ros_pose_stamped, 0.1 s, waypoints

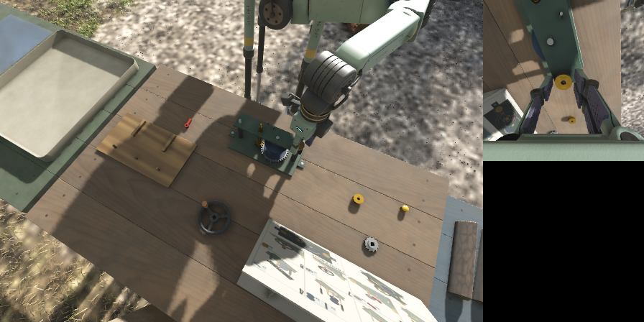R 651 169 936, 0 0 -100, -88 48 0, 38. Base. Camera 989 116 1496, -39 -14 -91, -29 96 -2
pose: {position: {x: 0.6510, y: 0.1691, z: 0.9360}, orientation: {x: -0.511, y: 0.860, z: 0.001, w: 0.001}}
gripper: {position: 0.0381}
base: {forward: 0.0000, left: 0.0000, turn_left: 0.000}

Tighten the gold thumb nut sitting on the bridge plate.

pose: {position: {x: 0.6509, y: 0.1693, z: 0.9363}, orientation: {x: -0.779, y: 0.626, z: 0.001, w: 0.000}}
base: {forward: -0.0004, left: 0.0000, turn_left: 0.000}
